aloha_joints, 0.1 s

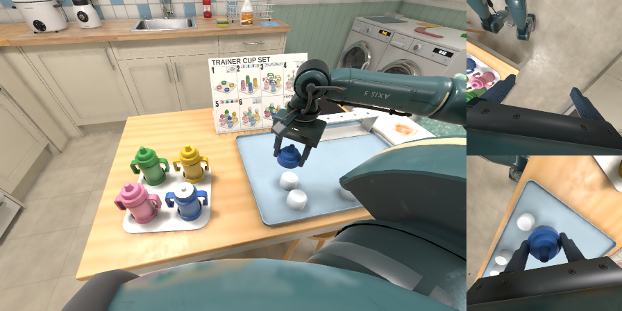R joints 69 88 -69 127 -90 91 -77, 324 -361 160, -1 1 -100, 90 44 -1, 60. L joints 21 109 14 123 -53 108 -142, 262 361 372, 0 0 -100, 0 100 0, 110. Torso joints 344. Base. Head -32 45. Camera 98 -43 525, 60 -37 -71, -53 -85 0
[0.375, 1.909, 0.242, 2.147, -0.932, 1.882, -2.486, 1.00, 1.211, 1.528, -1.208, 2.220, -1.566, 1.586, -1.341, 0.55, 0.344, 0.000, 0.000, 0.000, -0.554, 0.787]

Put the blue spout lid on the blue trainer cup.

[0.378, 1.903, 0.236, 2.151, -0.938, 1.882, -2.484, 1.00, 1.301, 1.347, -1.260, 2.231, -1.576, 1.651, -1.622, 0.46, 0.346, 0.000, 0.000, 0.000, -0.554, 0.787]
